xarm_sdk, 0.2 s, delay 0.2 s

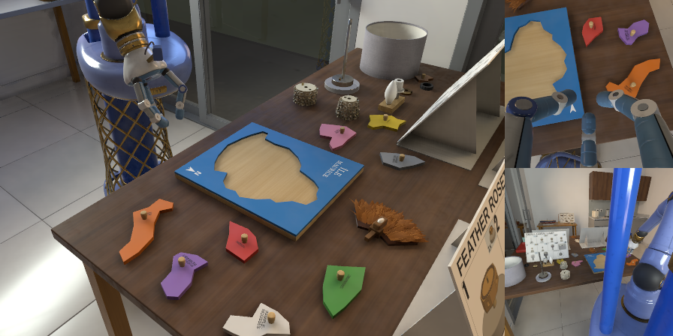R 604 -35 180, 55 17 -82, -18 -93 -31, 27, tips 0 -25 146, 17 10 146, -17 10 146. Base. Camera 1369 -220 602, -73 36 -58, 45 89 0
arm.set_servo_cartesian([603.9, -35.5, 179.7, -159.2, -29.1, -21.2])
arm.set_gripper_position(160)
arm.move_thumb(0.0, -25.5, 145.7)
arm.move_index(16.5, 9.6, 146.4)
arm.move_middle(-17.0, 9.7, 146.5)
base.move(0.0, 0.0, 0.0)

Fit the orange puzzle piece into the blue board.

arm.set_servo_cartesian([670.2, -85.7, 129.9, -179.5, -25.3, 1.1])
arm.set_gripper_position(85)
arm.move_thumb(0.0, -20.7, 147.0)
arm.move_index(16.8, 9.6, 146.5)
arm.move_middle(-16.9, 9.7, 146.5)
